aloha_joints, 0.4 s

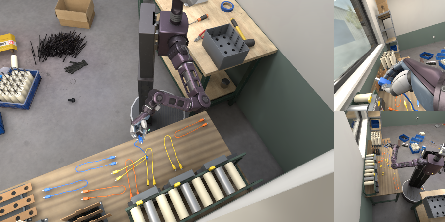R joints 63 61 88 114 -39 -74 22, -113 -668 1217, 15 -83 -53, -98 -18 0, 10, tips 13 28 105, 21 49 106, 6 51 105, -9 36 47, -18 35 43. Torso joints 725. Base. Camera -72 -1089 2232, 7 48 -87, 100 0 8
[1.100, 1.066, 1.544, 1.998, -0.680, -1.296, 0.383, 0.12, 0.013, 0.028, 0.105, 0.021, 0.049, 0.106, 0.006, 0.051, 0.105, -0.009, 0.036, 0.047, -0.018, 0.035, 0.043, 0.725, 0.000, 0.000, 0.000]

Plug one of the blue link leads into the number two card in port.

[1.100, 1.059, 1.539, 2.003, -0.684, -1.297, 0.388, 0.00, 0.017, 0.049, 0.096, 0.018, 0.038, 0.101, 0.005, 0.042, 0.101, -0.009, 0.036, 0.047, -0.018, 0.035, 0.043, 0.725, 0.000, 0.000, 0.000]
